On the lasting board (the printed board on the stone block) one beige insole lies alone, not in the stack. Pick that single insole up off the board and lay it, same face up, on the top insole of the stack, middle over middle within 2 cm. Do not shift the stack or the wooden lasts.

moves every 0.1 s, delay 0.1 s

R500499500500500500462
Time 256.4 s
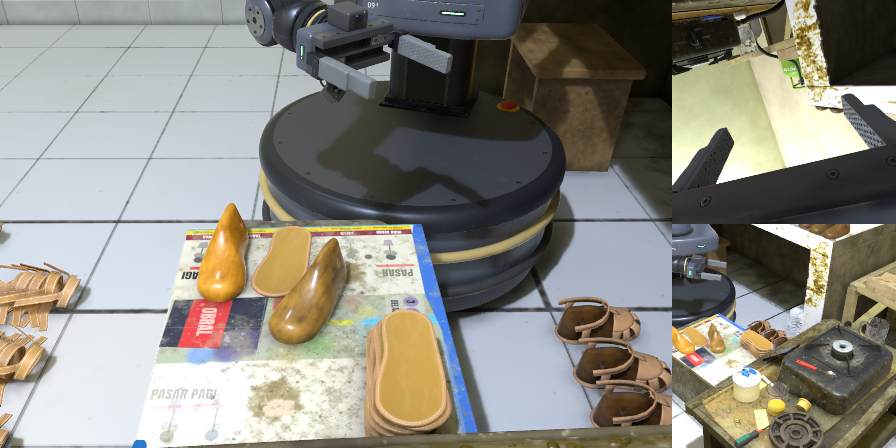C534 R518562408566507425575502566110e475475446

R498501501499498501500
R496505501499496504500
R493509502498494507500
R491511503497491509500
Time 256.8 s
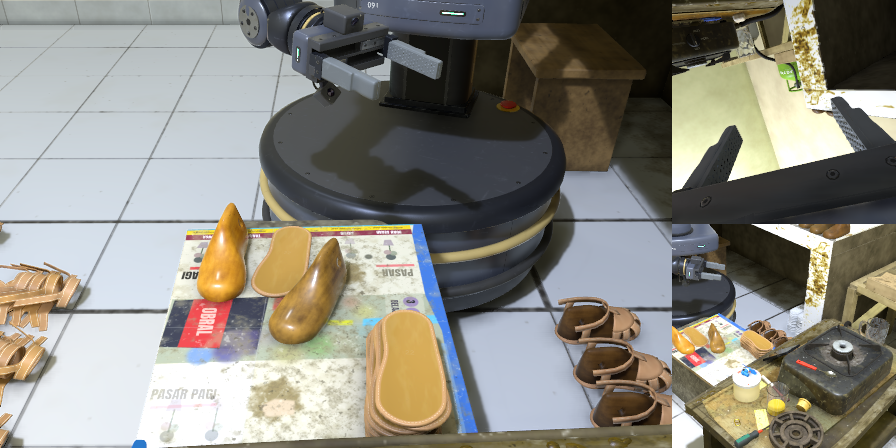C534 R517564408569509428571507570082e473475447

R490513503497489510500
R490514503497488512500
R491513503496487513500
R491513503496487513500
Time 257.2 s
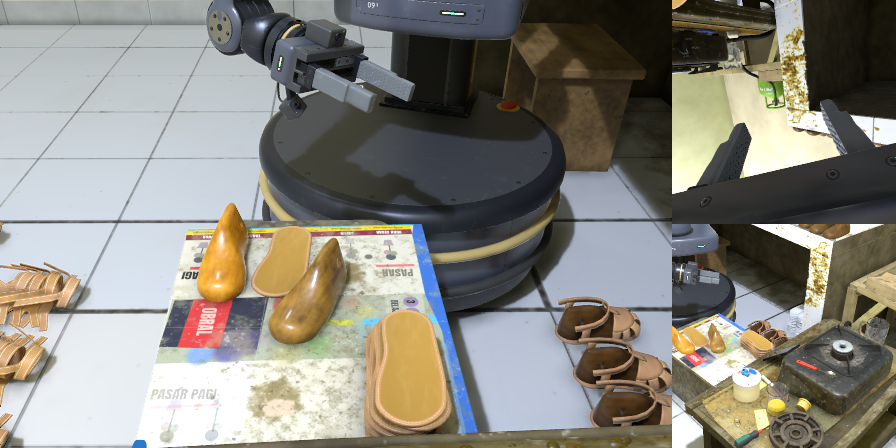C534 R512571409578519441555522580072e471476449

R491513503496487513500
R491513504496487513500
R491512504496487513500
R491512503496487513500
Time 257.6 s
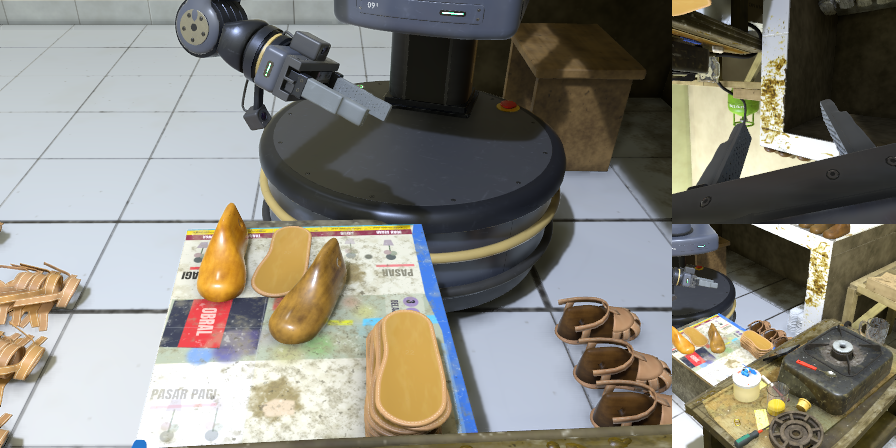C534 R508576411584532456533535588072e471475449

R492512503496487513500
R492512503496487513500
R492511503496487513500
R491512503496487513500
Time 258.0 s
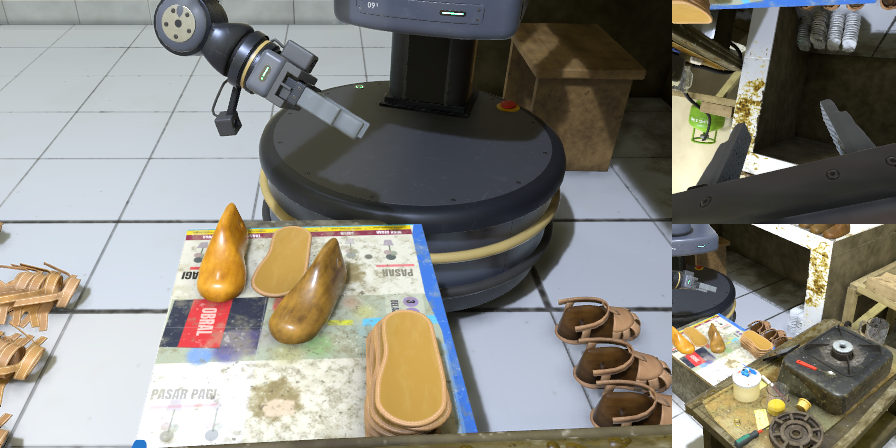C534 R505582412583546470507545589072e473474448

R491512503496487513500
R491512503496487513500
R492511503496488513500
R491511503496488513500
